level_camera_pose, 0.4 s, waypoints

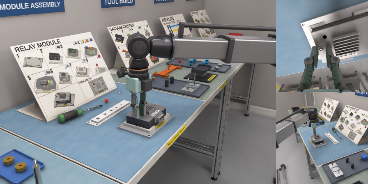R 1 382 777, 1 100 -1, 72 0 69, 17. Camera 446, 0 37 93, 100 1 0
R500596444501600499572500569017

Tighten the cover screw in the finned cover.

R500596445501600500520500598017
